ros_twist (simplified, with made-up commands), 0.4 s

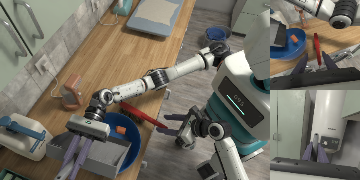R 797 0 341, 67 74 -2, 74 -67 0, 22. L 406 -92 134, 40 -62 -67, -84 -54 0, 62. Camera 673 179 919, -24 -51 -82, -91 42 0

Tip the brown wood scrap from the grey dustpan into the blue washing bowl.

right_twist: {linear: {x: -0.066, y: -0.061, z: 0.103}, angular: {x: 0.52, y: -0.44, z: 0.15}}
right_gripper: {position: 0.000}
left_twist: {linear: {x: 0.000, y: 0.000, z: 0.000}, angular: {x: 0.00, y: 0.00, z: 0.00}}
left_gripper: {position: 0.062}
